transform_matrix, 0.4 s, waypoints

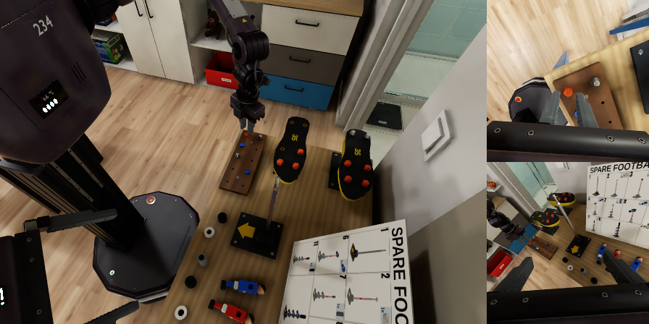R 370 -240 334, 53 64 -56, 56 -76 -32, 110. L 414 296 53, 0 0 -100, 85 -53 0, 24. Base. Camera 551 -282 669, -15 57 -81, 97 25 0
right matrix: 0.631 0.564 0.533 0.370 0.143 -0.759 0.635 -0.240 0.763 -0.325 -0.559 0.334; gripper: 0.110
left matrix: 0.530 0.848 -0.004 0.414 0.848 -0.530 -0.002 0.296 -0.004 -0.003 -1.000 0.053; gripper: 0.024
base: 0.000 0.000 0.000

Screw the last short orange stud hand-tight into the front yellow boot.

right matrix: 0.631 0.564 0.532 0.370 0.143 -0.759 0.635 -0.240 0.762 -0.325 -0.560 0.335
left matrix: 0.558 0.830 0.003 0.413 0.830 -0.558 0.001 0.295 0.003 0.002 -1.000 0.027
